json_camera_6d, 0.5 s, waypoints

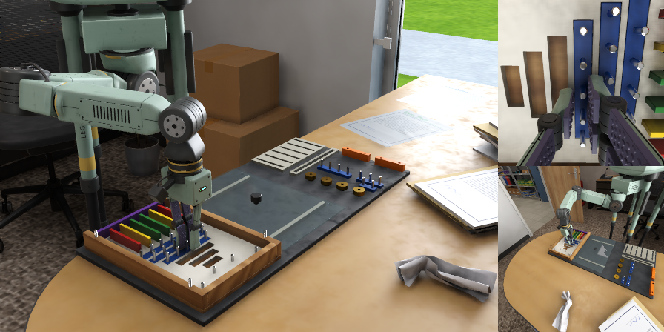R -115 141 1179, 1 91 41, -77 -26 59, 12. Base. Camera 668, -1 -91 -42
{"arm": {"position": [-0.115, 0.141, 1.179], "rotation": [-0.643, 0.325, -0.693, -0.765, -0.257, 0.590], "gripper": 0.012}, "base": [0.000, 0.000, 0.000]}

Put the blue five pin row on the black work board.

{"arm": {"position": [-0.115, 0.140, 1.178], "rotation": [-0.637, 0.326, -0.698, -0.771, -0.252, 0.585], "gripper": 0.000}, "base": [0.000, 0.000, 0.000]}
